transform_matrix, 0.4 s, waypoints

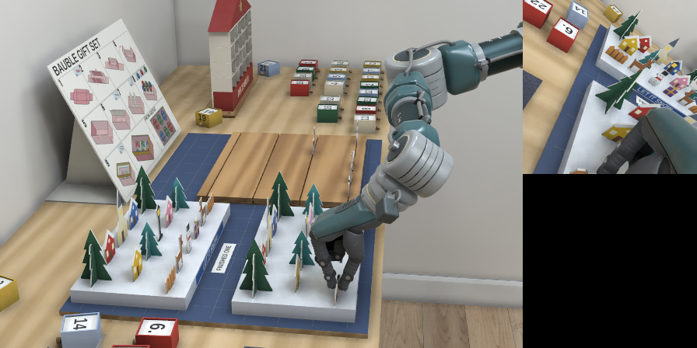R 512 231 55, 2 -1 -100, 97 -25 3, 0, tips 15 35 125, 17 50 125, 7 45 63, -10 43 56, -22 41 51. Base. Camera 498 1237 654, 11 -91 -39, -99 -11 -2
matrix: 0.249 0.968 0.023 0.512 0.969 -0.249 -0.012 0.231 -0.006 0.025 -1.000 0.055; gripper: 0.000; thumb: 0.015 0.035 0.125; index: 0.017 0.050 0.125; middle: 0.007 0.045 0.063; ring: -0.010 0.043 0.056; little: -0.022 0.041 0.051
base: 0.000 0.000 0.000

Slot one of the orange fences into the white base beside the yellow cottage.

matrix: 0.240 0.970 0.025 0.512 0.971 -0.240 -0.011 0.230 -0.005 0.027 -1.000 0.060; gripper: 0.014; thumb: 0.015 0.025 0.125; index: 0.015 0.065 0.126; middle: 0.007 0.043 0.070; ring: -0.010 0.040 0.062; little: -0.022 0.040 0.055
